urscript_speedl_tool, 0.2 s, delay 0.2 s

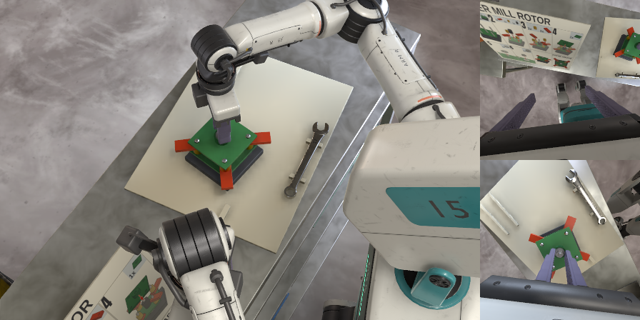R -67 1103 680, 0 100 0, 30 0 -95, 25. L -64 874 246, 0 100 0, 23 0 97, 128. Base. Camera 1221, -2 87 49, 100 3 0

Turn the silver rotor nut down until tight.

speedl(in_tool([0.001, 0.001, -0.002, 0.00, 0.00, -2.16]), a=5) # right
rq_move(206) # right
speedl(in_tool([0.000, 0.000, 0.000, 0.00, 0.00, 0.00]), a=5) # left
rq_move(0) # left
set_base([0.000, 0.000, 0.00])
